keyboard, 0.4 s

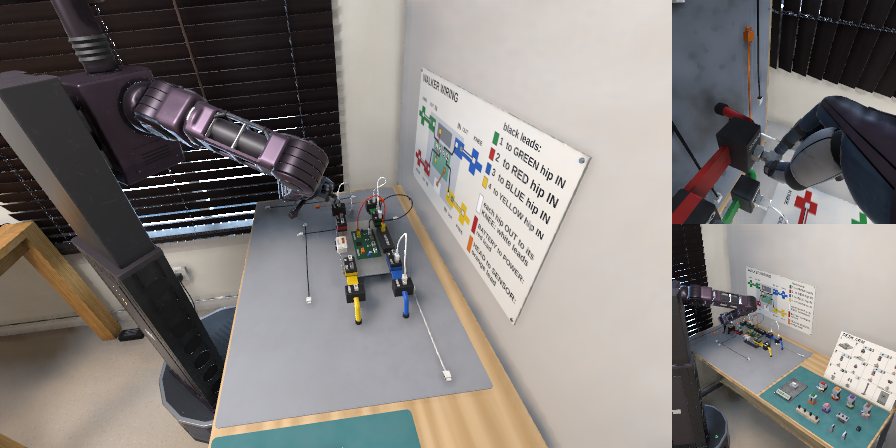R -39 531 849, 81 57 12, -16 3 99, 3, tips 14 28 104, 13 49 105, 6 38 53, -8 36 47, -18 35 42. Base. Camera 646, -5 60 80, 100 8 0

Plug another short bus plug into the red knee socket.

> a1 f4 s1 i8 e3 j1 x3 thumb 0 3 -1 index 1 -4 -1
